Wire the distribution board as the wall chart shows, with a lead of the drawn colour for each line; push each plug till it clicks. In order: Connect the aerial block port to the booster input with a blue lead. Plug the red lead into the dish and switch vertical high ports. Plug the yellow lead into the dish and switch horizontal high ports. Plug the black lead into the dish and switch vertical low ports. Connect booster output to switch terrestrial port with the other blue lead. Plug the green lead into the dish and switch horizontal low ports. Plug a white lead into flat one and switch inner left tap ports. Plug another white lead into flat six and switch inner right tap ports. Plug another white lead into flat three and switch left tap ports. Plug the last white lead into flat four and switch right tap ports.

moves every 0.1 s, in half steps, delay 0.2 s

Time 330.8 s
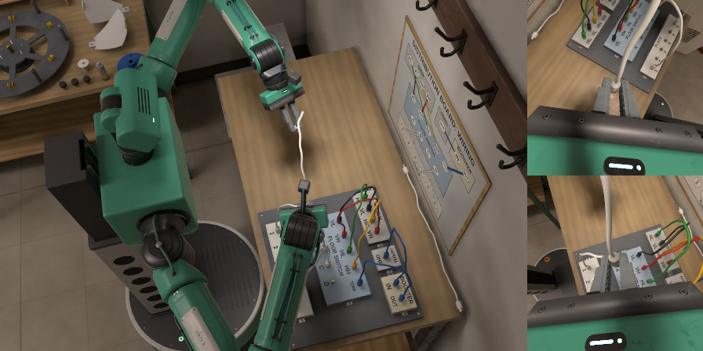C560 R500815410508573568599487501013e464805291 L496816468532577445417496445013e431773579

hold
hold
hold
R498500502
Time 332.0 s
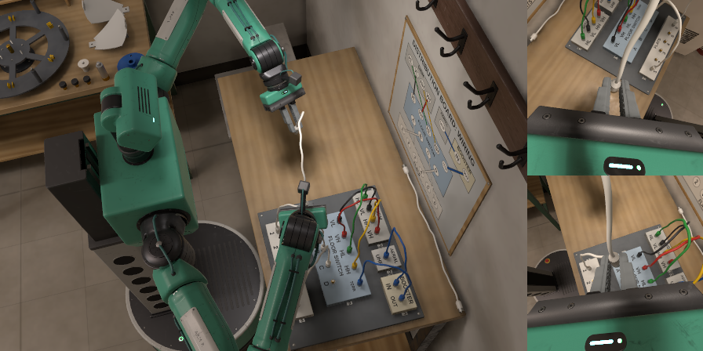C560 R500816410508572569599487501013e463806290 L496816469532577445416495445013e431774579

B483513466
B477517455
L490496503500500498500 B477517455
B483513466
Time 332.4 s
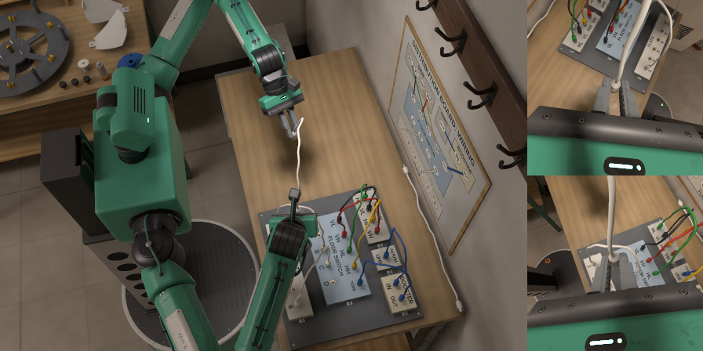C560 R493816404513572568599488494013e451806288 L493816463528577442413495452013e435774579

L506502502 B492507483
hold
hold
hold
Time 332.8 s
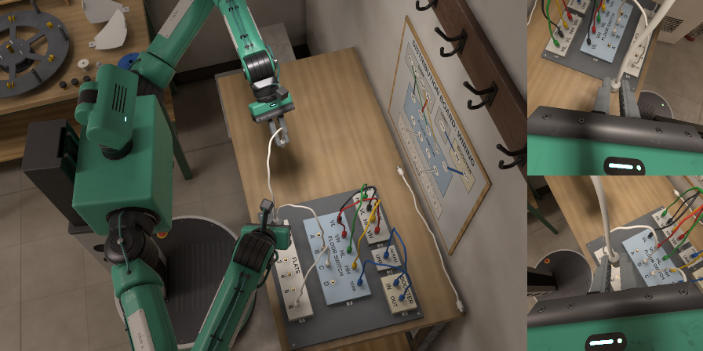C560 R482815399519572566598487485013e427806286 L487816458524577440409496459013e441774576

hold
hold
hold
hold
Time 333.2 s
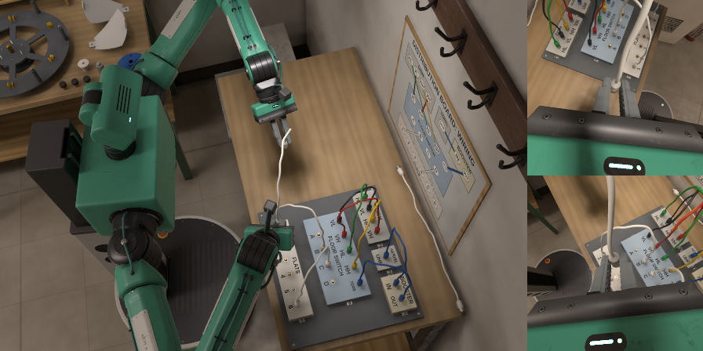C560 R483815398519572566598487486013e428806286 L488816457523577440409496459013e441774576

hold
hold
hold
hold
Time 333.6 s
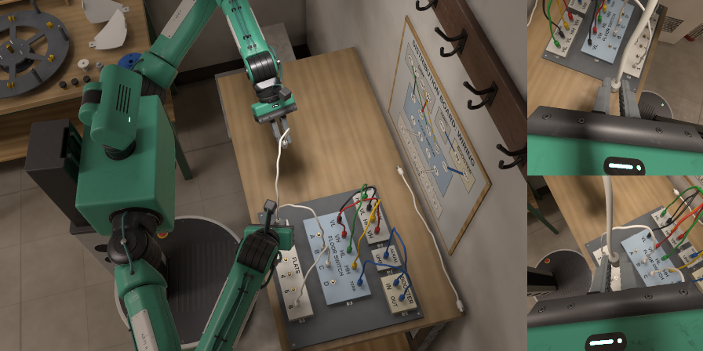C560 R483816398519572566598487486013e428806286 L488816457523577440409496459013e441774576

hold
hold
R498498500502504502500 L514498468496498498500
R500498500506506504500 L531498432494496494500
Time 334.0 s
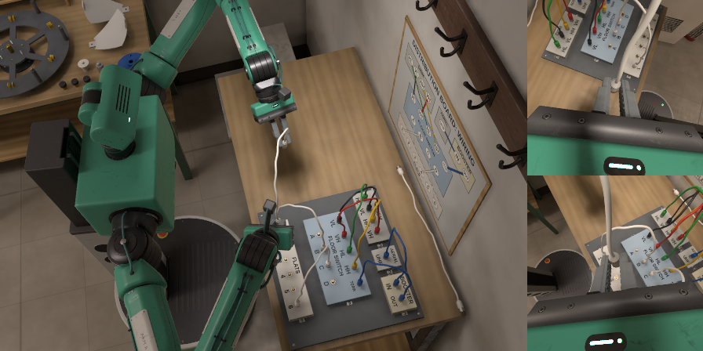C560 R483816398519572566598487486013e428806286 L488816457523577440409496459013e441774577

R502500496508508506500 L541498411494496492500e559474427
R500500494508510506500 L545498403492496492500e559474421
R498498498508510506500 L543496403490496492500e557482417
R498498500510510506500 L543498405490496492500e551484415
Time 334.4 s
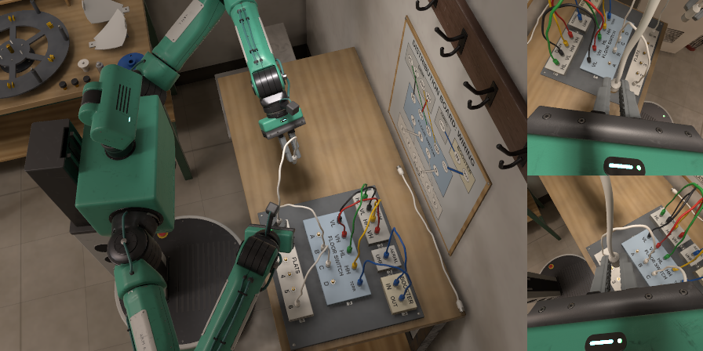C560 R483816398520570568598492480013e426806285 L495816442528573438410497457013e450770566

R500504500508510506500 L541504413490496492500e545490419
R500514500506508504500 L537514420492496492500e541498425
R498542502504506502500 L527540444494496494500e535510442
R498568502504504502500 L514566470e531526462
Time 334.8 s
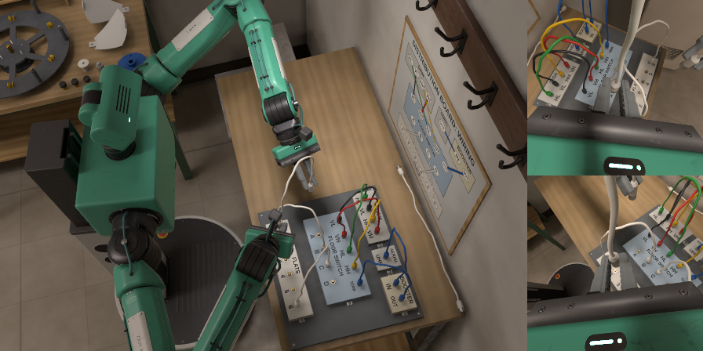C560 R484817397522567571596498472013e423807284 L505817421533568434411499455013e461766548

R498588502 L504586490e528538478
R498600502 L498600500e528550486
R496604502 L498604502e530566492
R496604502 L498604502e530576494
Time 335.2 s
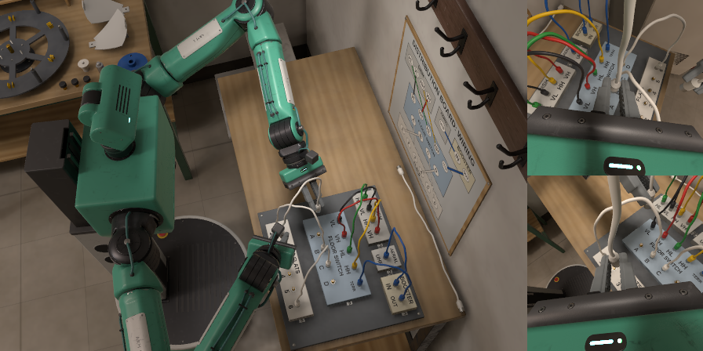C560 R484833397523565572595500470013e418810283 L509833414535566433412500453013e468771539

R498602502 L496600502e526580496
R498596500 L496594502e522584496
R496576500 L496576502e516572498
R496554502 L496554502e510554496
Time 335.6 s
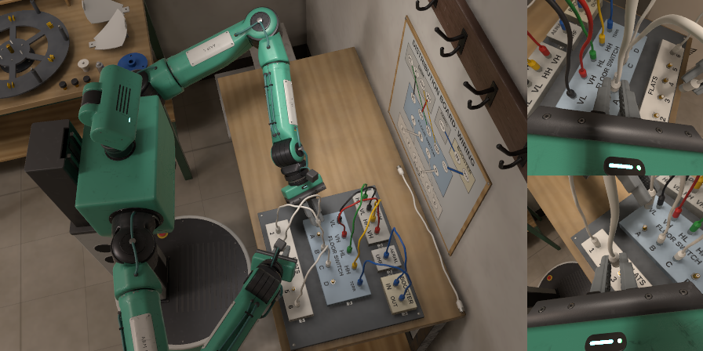C560 R484857397523565573595500470013e417813282 L509856415535566433412500453013e474787538

R496528502 L496528502e504524500
Le502508496
R498498500
hold
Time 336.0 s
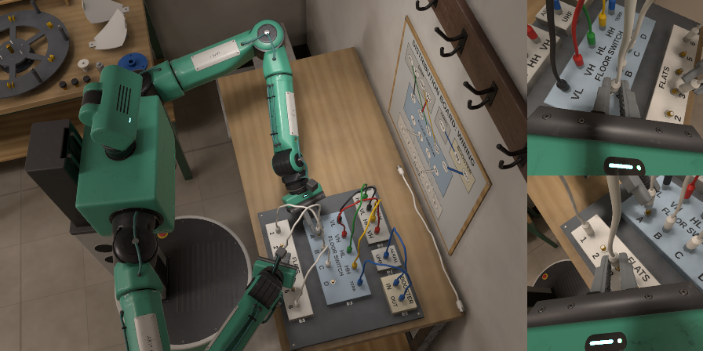C560 R484867397523565572595500470013e418816283 L508867415535566433412500453013e476799537

hold
hold
R498496504 L500498504
R500496504
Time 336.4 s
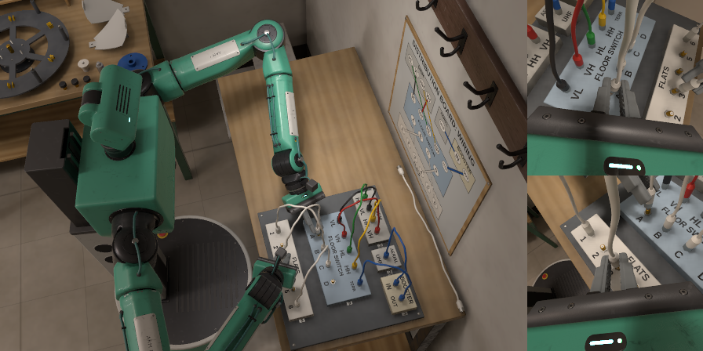C560 R484867397523565572595500470013e418816283 L508867414535566434412500453013e476799537

hold
R498498502
hold
hold
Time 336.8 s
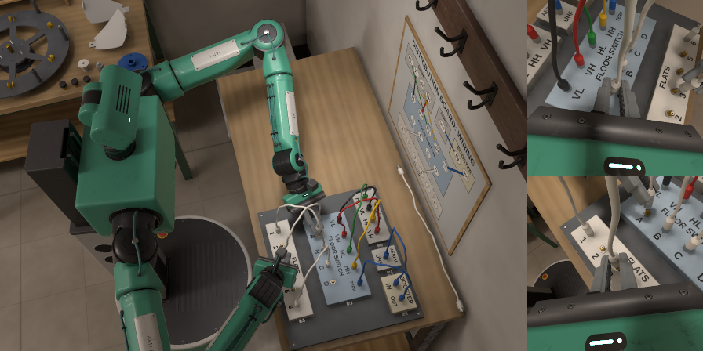C560 R484867397523565572595500470013e418816283 L509867415535566434412500453013e476799538

hold
hold
hold
hold
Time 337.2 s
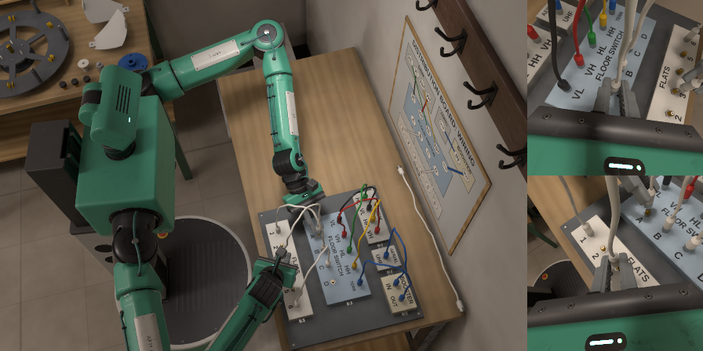C560 R484867397523565572595500470013e418816283 L509867415535566434412500453013e476799538

hold
hold
hold
hold
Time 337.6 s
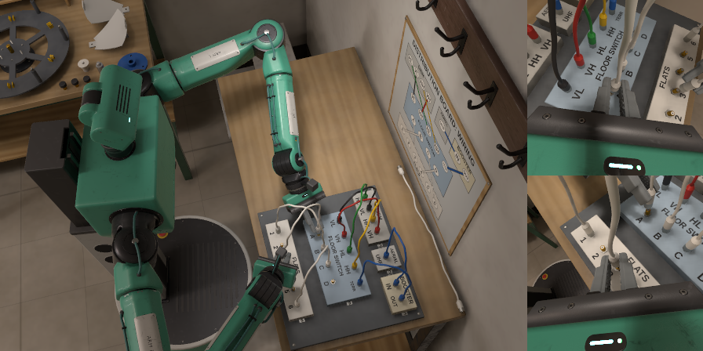C560 R484867397523565572595500470013e418816283 L509867415535566434412500453013e476799538

hold
hold
hold
hold
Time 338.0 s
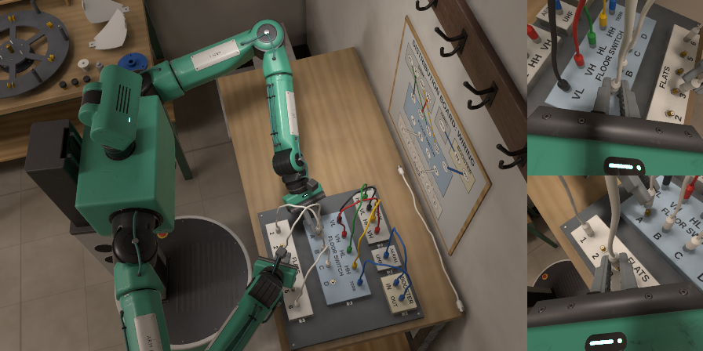C560 R484867397523565572595500470013e418816283 L509867415535566434412500453013e476799538

hold
hold
hold
hold
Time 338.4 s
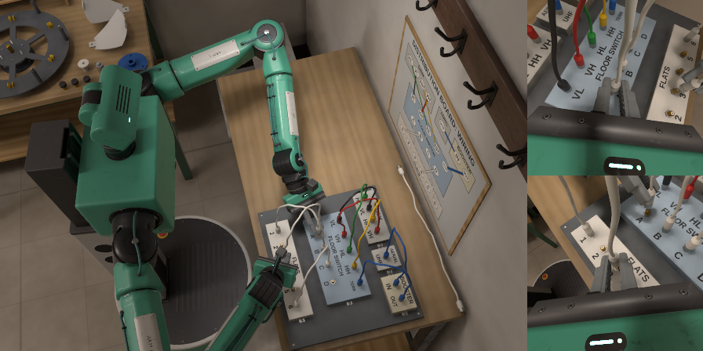C560 R484867397523565572595500470013e418816283 L509867415535566434412500453013e476799538

hold
hold
hold
hold
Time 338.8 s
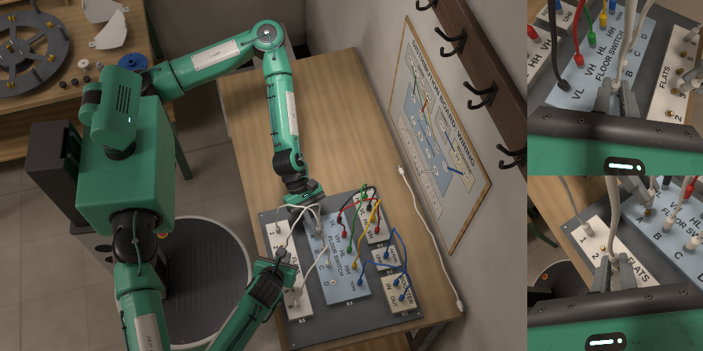C560 R484867397523565572595500470013e418816283 L509867415535566434412500453013e476799538

hold
hold
hold
hold
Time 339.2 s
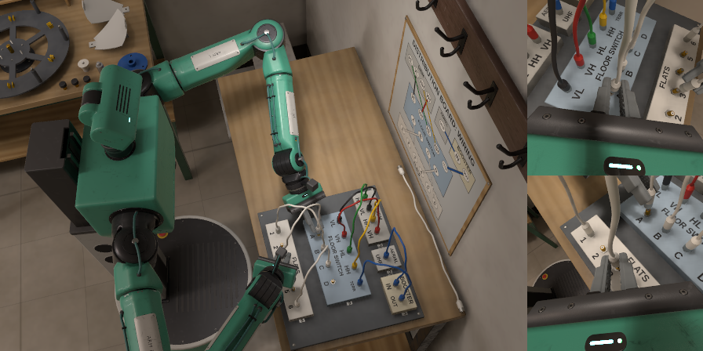C560 R484867397523565572595500470013e418816283 L509867415535566434412500453013e476799538

hold
hold
hold
hold
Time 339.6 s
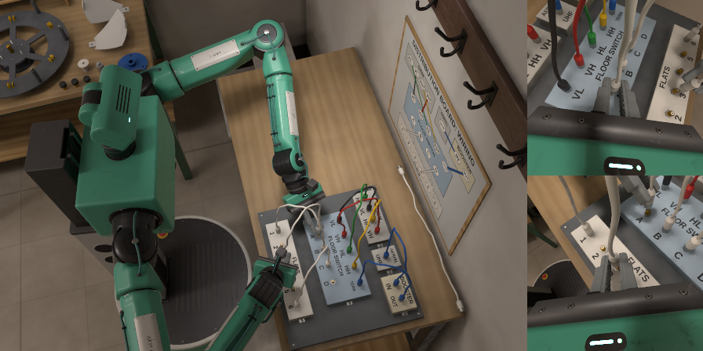C560 R484867397523565572595500470013e418816283 L509867415535566434412500453013e476799538

hold
hold
hold
hold
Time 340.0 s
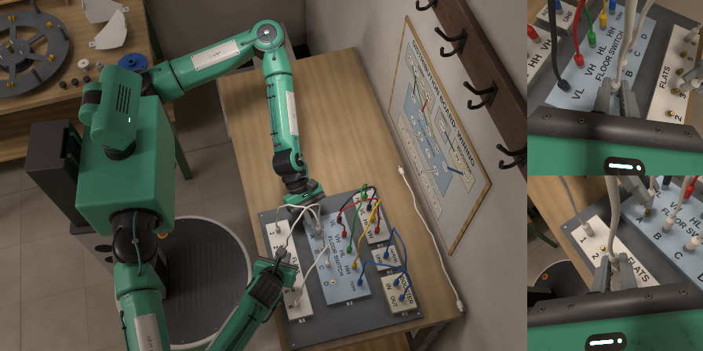C560 R484867397523565572595500470013e418816283 L509867415535566434412500453013e476799538

hold
hold
hold
hold
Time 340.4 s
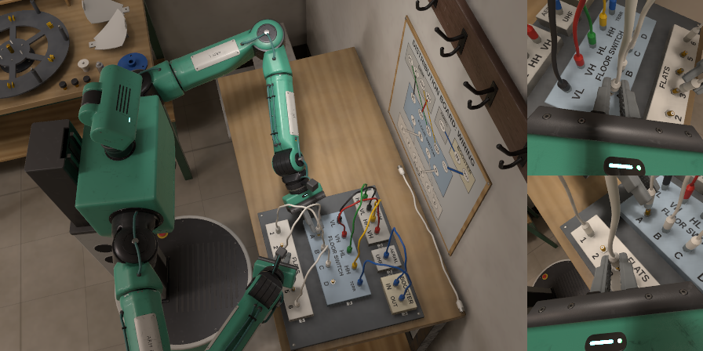C560 R484867397523565572595500470013e418816283 L509867415535566434412500453013e476799538

hold
hold
hold
hold
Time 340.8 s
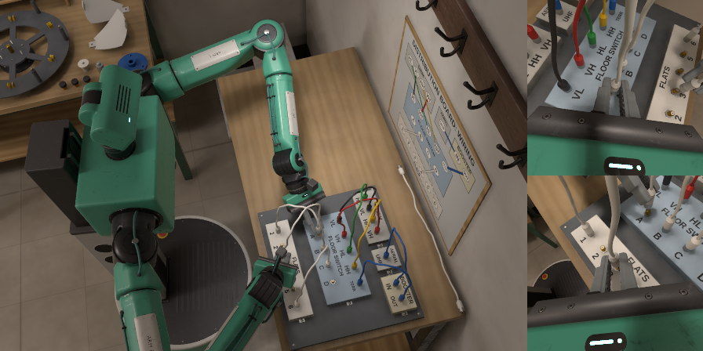C560 R484867397523565572595500470013e418816283 L509867415535566434412500453013e476799538

hold
hold
hold
hold
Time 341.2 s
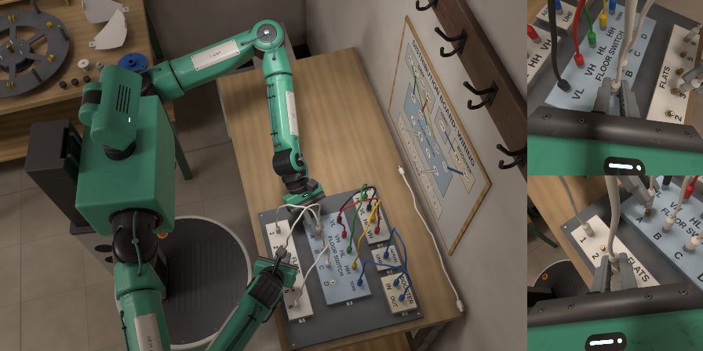C560 R484867397523565572595500470013e418816283 L509867415535566434412500453013e476799538

hold
hold
hold
hold
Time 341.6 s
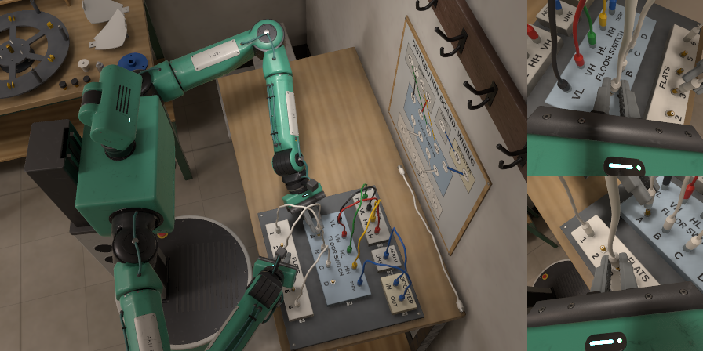C560 R484867397523565572595500470013e418816283 L509867415535566434412500453013e476799538

hold
hold
hold
hold
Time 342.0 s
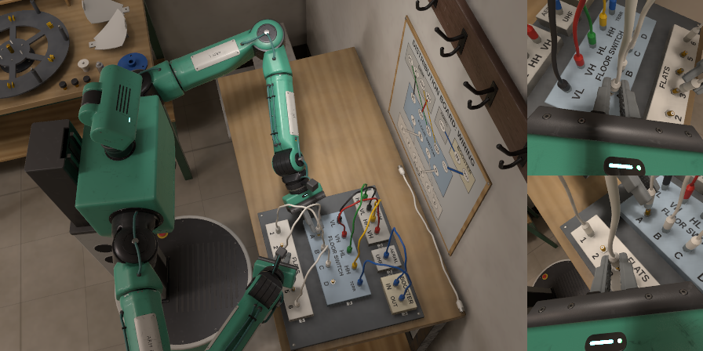C560 R484867397523565572595500470013e418816283 L509867415535566434412500453013e476799538

hold
hold
hold
hold
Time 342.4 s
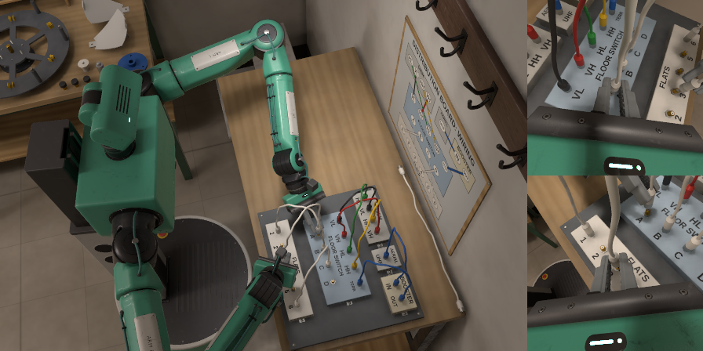C560 R484867397523565572595500470013e418816283 L509867415535566434412500453013e476799538

hold
hold
hold
hold
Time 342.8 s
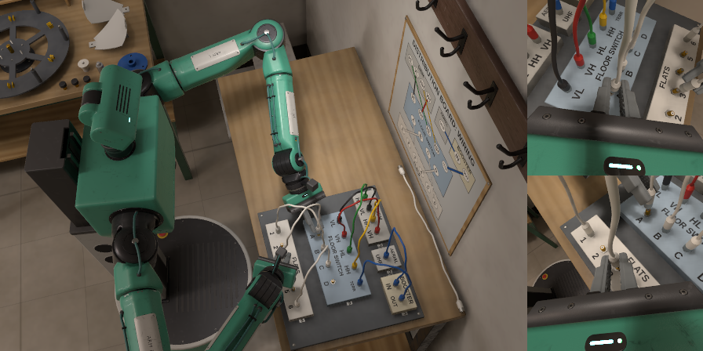C560 R484867397523565572595500470013e418816283 L509867415535566434412500453013e476799538

hold
hold
hold
hold
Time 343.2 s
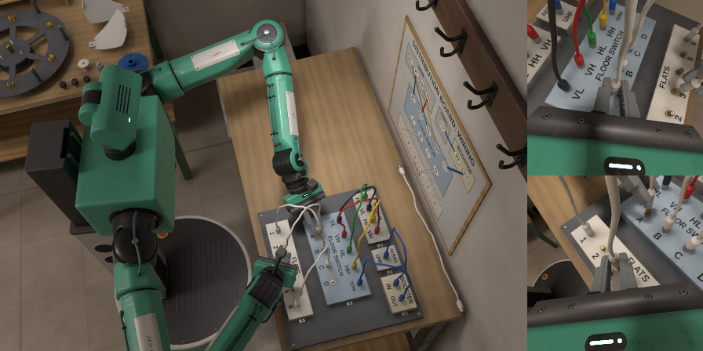C560 R484867397523565572595500470013e418816283 L509867415535566434412500453013e476799538

hold
hold
hold
hold
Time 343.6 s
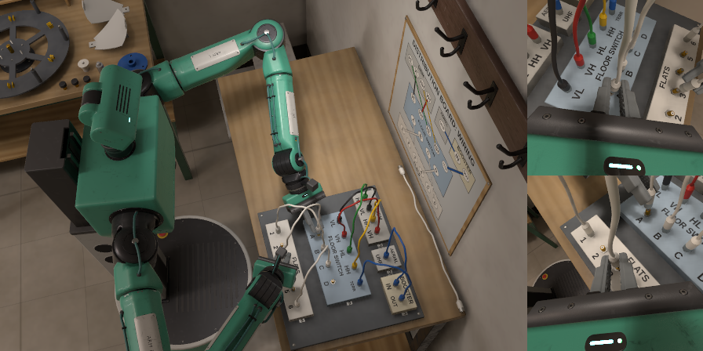C560 R484867397523565572595500470013e418816283 L509867415535566434412500453013e476799538

hold
hold
hold
hold
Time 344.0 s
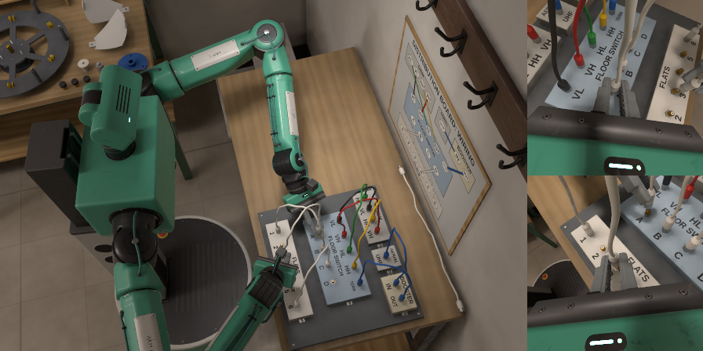C560 R484867397523565572595500470013e418816283 L509867415535566434412500453013e476799538

R498504502 L500500502
R498508502 L502504504
R498510502 L500508504
R498512502 L500510502
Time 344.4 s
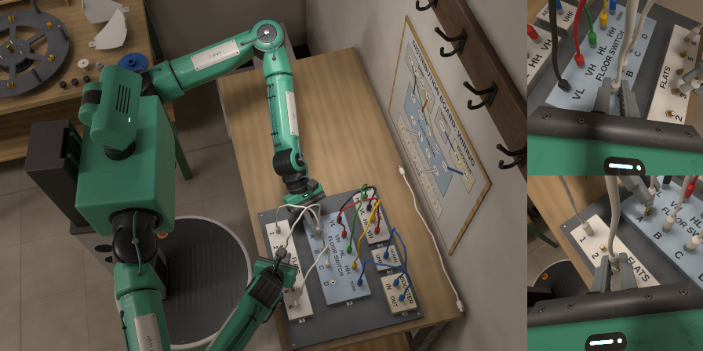C560 R484868397523565572595500470013e418816283 L509867415535566434412500453013e476799538

R498512502 L498510502
R498510502 L498510502
R498510502 L498508502
R498508502 L498508502
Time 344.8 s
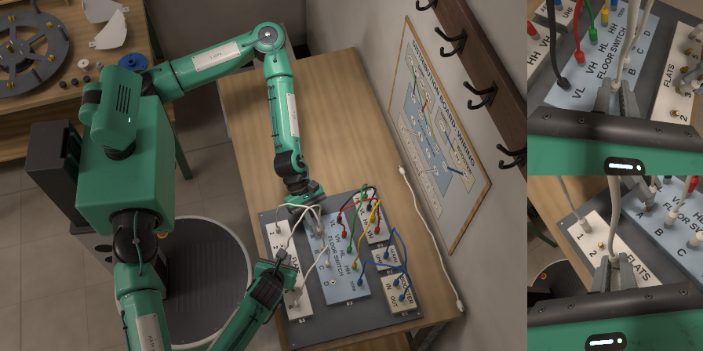C560 R484871397523565572595500470013e419817283 L509870415535566434412500453013e477801538

R498506502
hold
L498502502500500500500
hold
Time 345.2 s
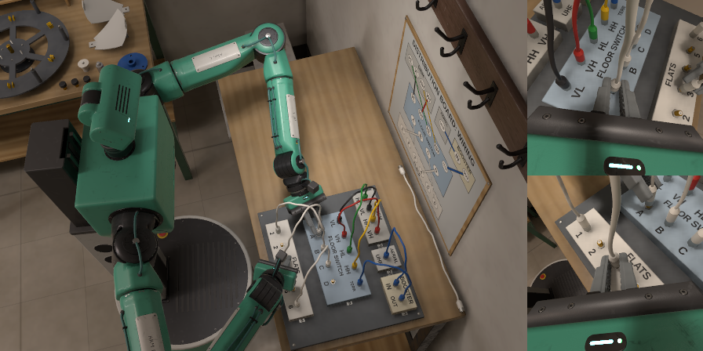C560 R484872397523565573595500470013e419817283 L509871415535566433412500453013e477803538

hold
hold
hold
hold
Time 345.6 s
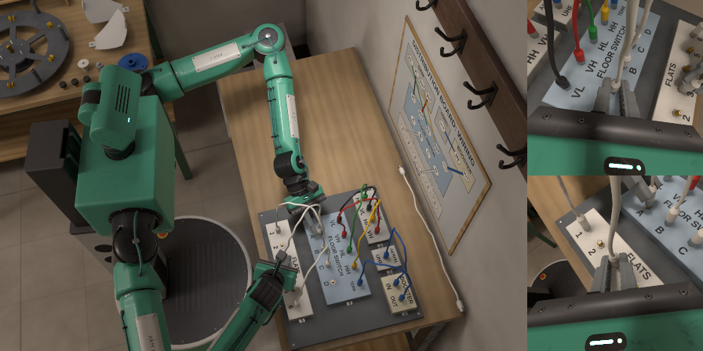C560 R484872397523565573595500470013e419817283 L509871415535565433412500453013e477803538

hold
hold
hold
L498508502
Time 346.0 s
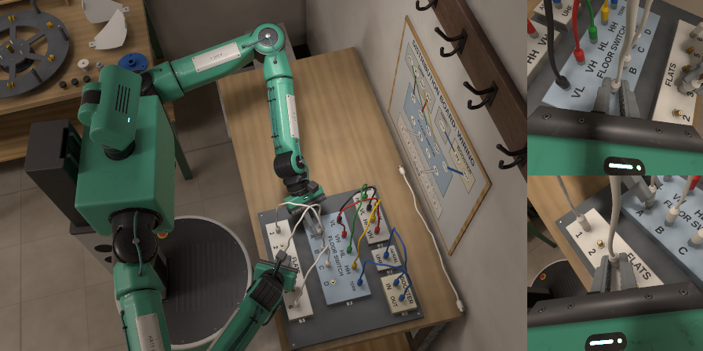C560 R484872397523565573595500470013e419817283 L509871415535565433411500453013e477803538

L498512502
R498508504 L498516502
R498512502 L498518502e502508494
R498516502498498502500 L498520502e502504494
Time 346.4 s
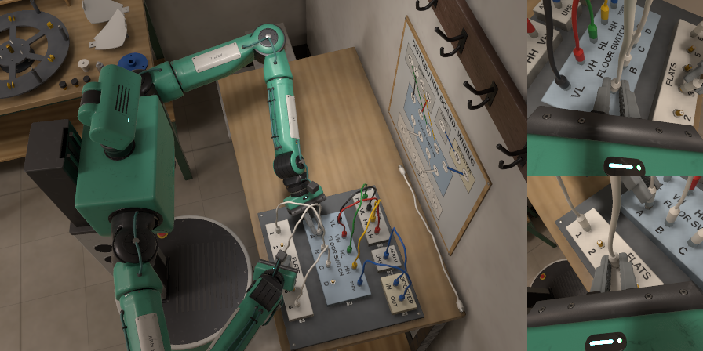C560 R484872397523565573595500470013e419817283 L509871415536565433411500453013e477804538

R498520502e512504504 L498520502e504506492
R498520502 L498522502e504506490
R498524502 L498520502
L498510502
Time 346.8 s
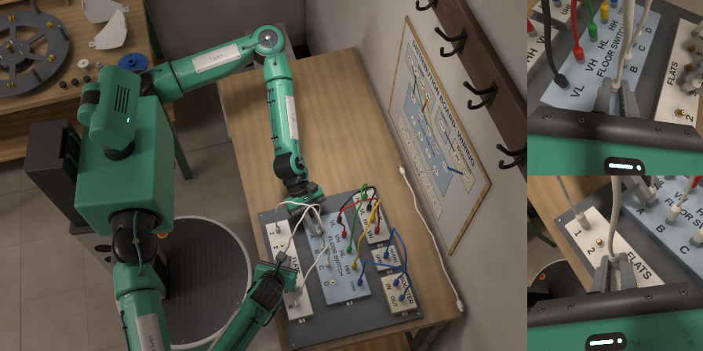C560 R484873397523564573596499470013e419818283 L509872415536564432411501454013e477805538

R498522502 L498502502
R498512502 L498500502
R498504502
R498502502
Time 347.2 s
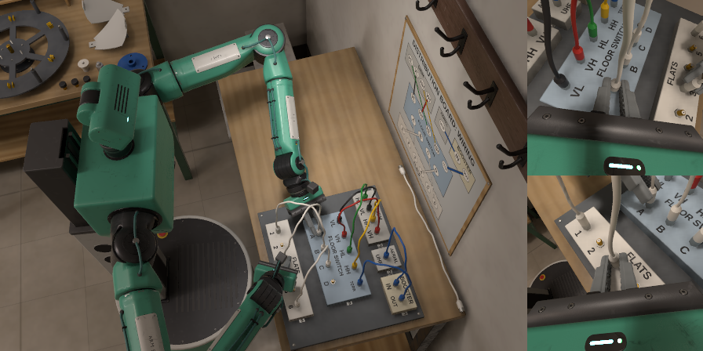C560 R484873397523563574596499471013e419818283 L509872415536565433411500453013e477805538

hold
hold
hold
hold
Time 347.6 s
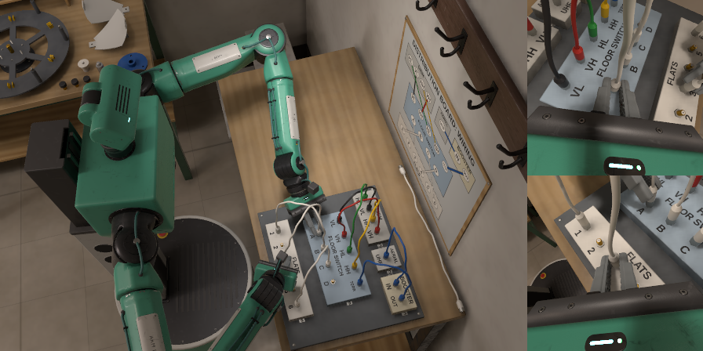C560 R484873397522565573596500471013e419818283 L509872415535565433412500453013e477804538

hold
hold
hold
hold
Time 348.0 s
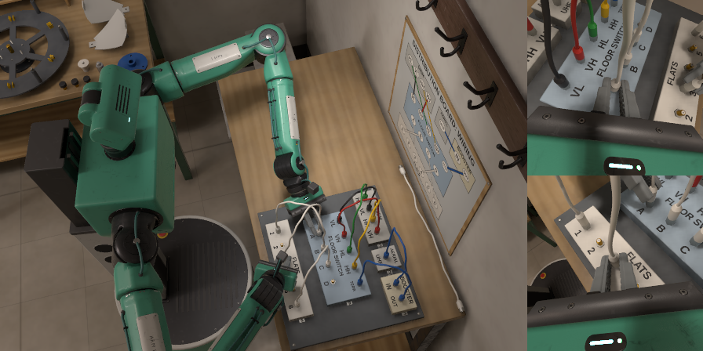C560 R484873397522565573596500471013e419818283 L509872415535565433412500453013e477804538

hold
hold
hold
hold
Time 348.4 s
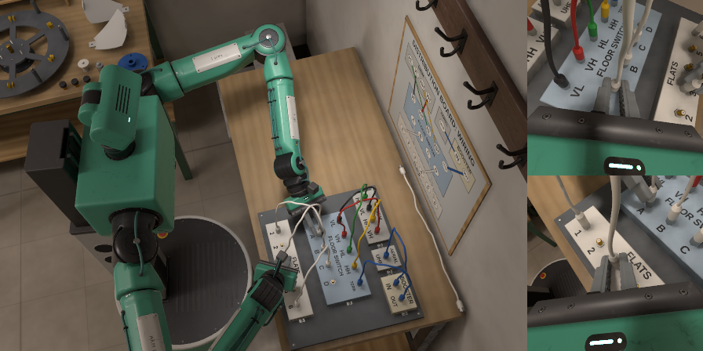C560 R484873397522565573596500471013e419818283 L509872415535565433412500453013e477804538

hold
hold
hold
hold
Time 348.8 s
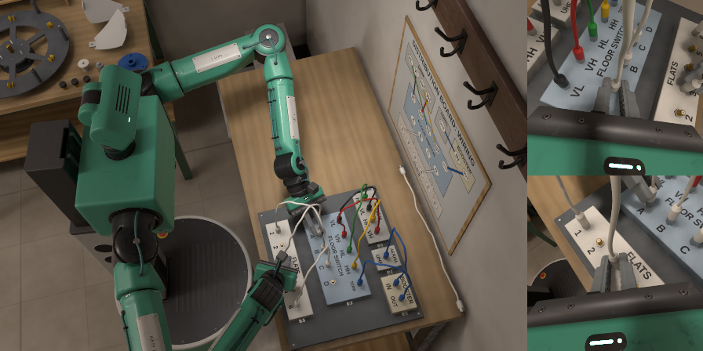C560 R484873397522565573596500471013e419818283 L509872415535565433412500453013e477804538

hold
hold
hold
hold
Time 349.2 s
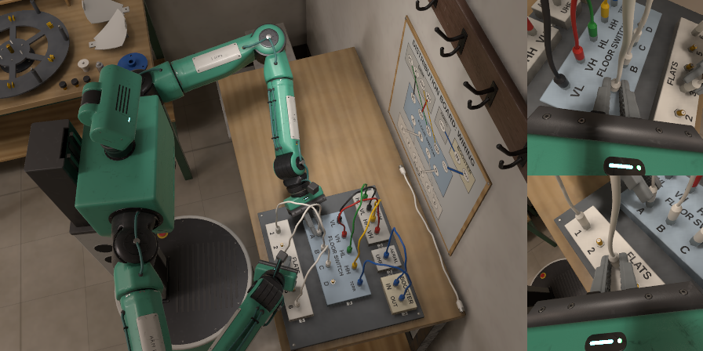C560 R484873397522565573596500471013e419818283 L509872415535565433412500453013e477804538

hold
hold
hold
hold
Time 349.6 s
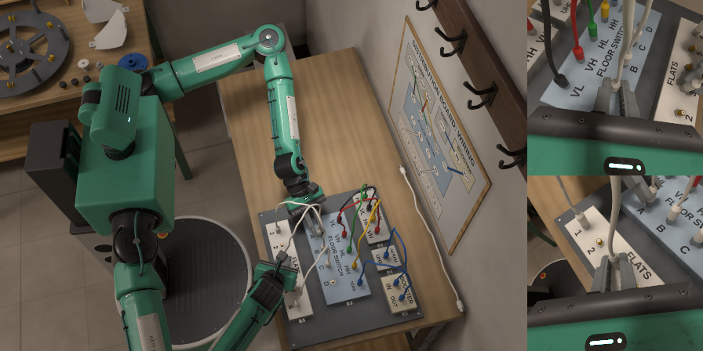C560 R484873397522565573596500471013e419818283 L509872415535565433412500453013e477804538

hold
hold
hold
hold
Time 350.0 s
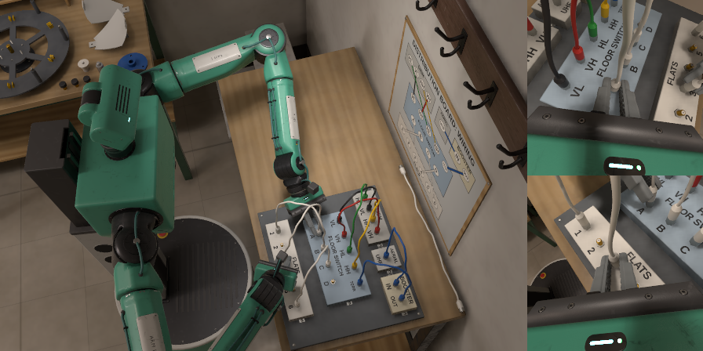C560 R484873397522565573596500471013e419818283 L509872415535565433412500453013e477804538

hold
hold
hold
hold
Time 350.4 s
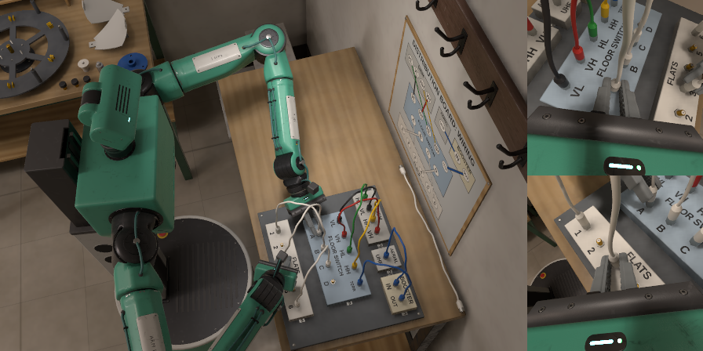C560 R484873397522565573596500471013e419818283 L509872415535565433412500453013e477804538

hold
hold
hold
hold
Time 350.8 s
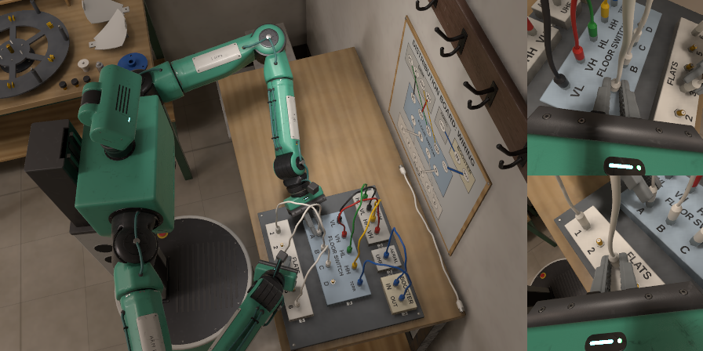C560 R484873397522565573596500471013e419818283 L509872415535565433412500453013e477804538

hold
hold
hold
hold
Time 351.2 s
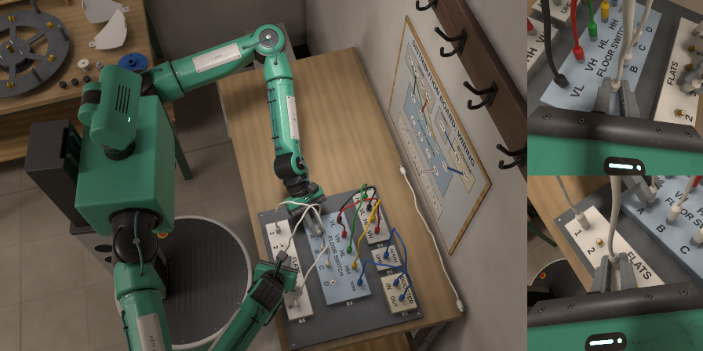C560 R484873397522565573596500471013e419818283 L509872415535565433412500453013e477804538

hold
hold
hold
hold
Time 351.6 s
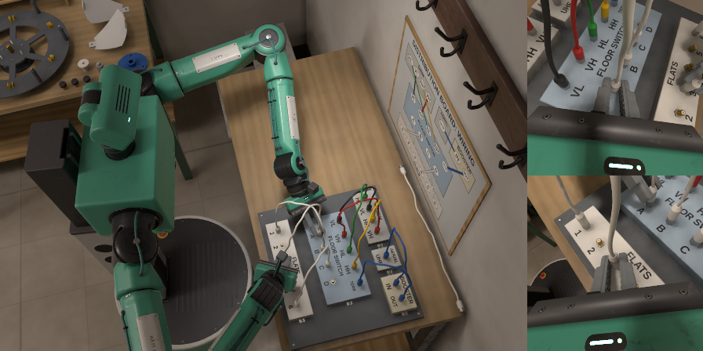C560 R484873397522565573596500471013e419818283 L509872415535565433412500453013e477804538

hold
hold
hold
hold
